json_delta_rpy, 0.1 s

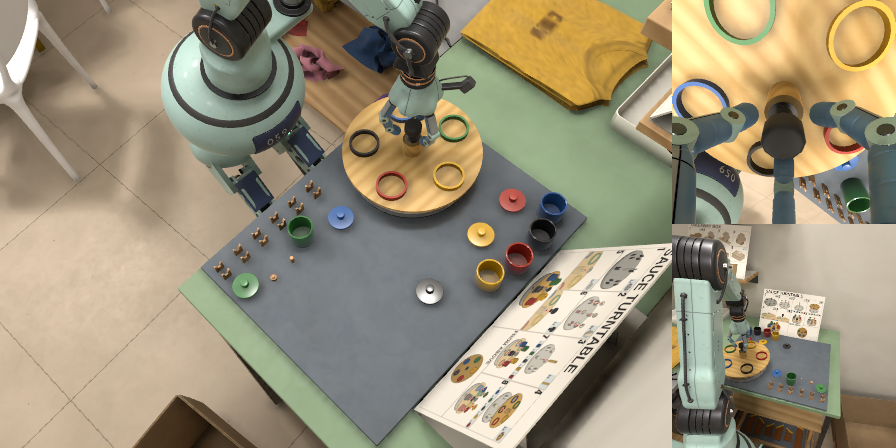R 351 96 147, 0 0 -100, 32 -95 0, 46, tips 0 -31 146, 27 16 147, -27 16 146. Base. Camera 797 -463 1171, -36 27 -89, 71 70 -7

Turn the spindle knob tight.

{"arm": {"rotation": {"roll": 0.0, "pitch": 0.0, "yaw": 11.8}}}
